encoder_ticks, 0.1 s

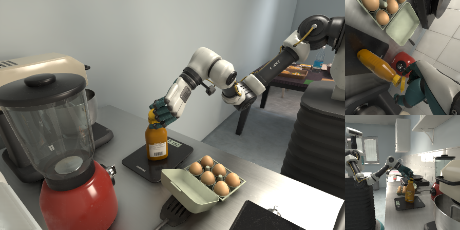R joints 27 33 104 14 -80 -70, 554 -488 1093, 40 -79 -46, 70 59 -40, 36, tips 15 15 124, 16 87 125, 7 44 74, -10 41 66, -21 39 59. Torso joints 397. Camera 948 -91 1388, -68 -56 -47, -62 78 -2
2352,2422,3235,2208,1135,1255,36,15,15,124,16,87,125,7,44,74,-10,41,66,-21,39,59,397

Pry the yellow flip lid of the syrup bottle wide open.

2379,2400,3231,2192,1112,1241,33,15,15,124,15,80,125,7,44,74,-10,41,66,-21,40,59,397
